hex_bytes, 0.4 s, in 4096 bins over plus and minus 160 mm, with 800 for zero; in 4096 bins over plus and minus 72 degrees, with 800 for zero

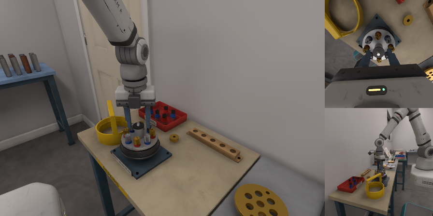R -79 314 482, 0 100 0, 100 0 0, 48. Base. Camera 1243, -1 47 88, 100 1 0

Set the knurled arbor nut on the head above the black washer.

8A18FF69E8027FE76097F800800800
